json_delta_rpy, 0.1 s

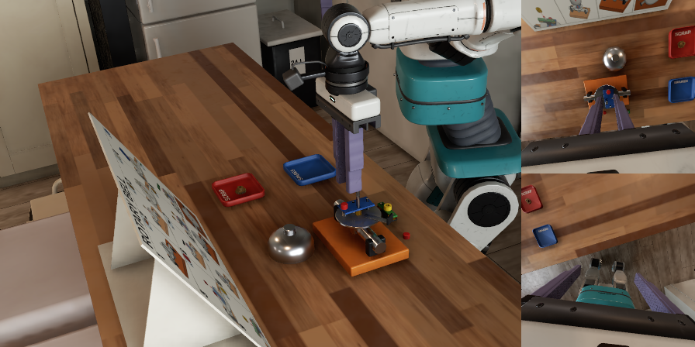R 304 20 1166, 0 0 -100, 0 -100 0, 128. L 282 583 1048, 0 0 -100, 43 -90 0, 25. Base. Camera 310 1528 1616, 11 -86 -50, -99 -7 -9

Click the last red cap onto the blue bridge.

{"left": {"position": {"x": -16.7, "y": -2.2, "z": 1.8}}}
